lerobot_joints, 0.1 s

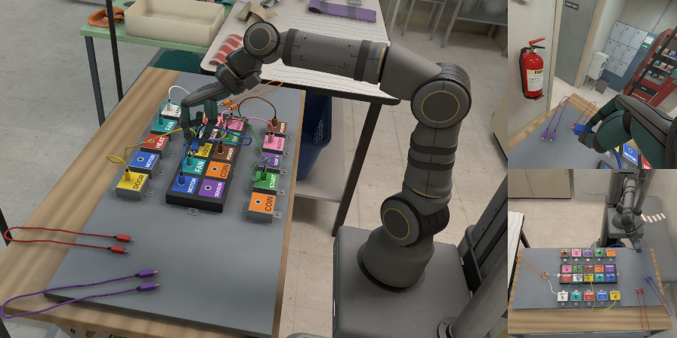R joints 49 2 37 92 33 58 -19, 504 18 305, -2 41 -91, 100 6 0, 3, tips 14 27 104, 14 48 105, 6 38 53. Torso joints 523. Base. Camera 339 653 780, 6 -77 -63, -98 -15 9
{"j1.pos": 48.6, "j2.pos": 1.8, "j3.pos": 36.6, "j4.pos": 91.9, "j5.pos": 33.3, "j6.pos": 57.6, "j7.pos": -18.6, "grip.pos": 4, "thumb_x.pos": 14.3, "thumb_y.pos": 27.0, "thumb_z.pos": 104.1, "index_x.pos": 13.6, "index_y.pos": 47.6, "index_z.pos": 105.3, "middle_x.pos": 5.6, "middle_y.pos": 38.1, "middle_z.pos": 52.8, "t1.pos": 523.4, "forward.pos": 0.0, "left.pos": 0.0, "turn_left.pos": 0.0}

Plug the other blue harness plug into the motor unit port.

{"j1.pos": 48.9, "j2.pos": 1.9, "j3.pos": 36.4, "j4.pos": 91.9, "j5.pos": 33.6, "j6.pos": 57.8, "j7.pos": -19.0, "grip.pos": 0, "thumb_x.pos": 15.2, "thumb_y.pos": 38.0, "thumb_z.pos": 100.8, "index_x.pos": 15.0, "index_y.pos": 36.0, "index_z.pos": 101.1, "middle_x.pos": 5.6, "middle_y.pos": 37.6, "middle_z.pos": 53.1, "t1.pos": 523.4, "forward.pos": -0.9, "left.pos": -24.9, "turn_left.pos": 0.1}
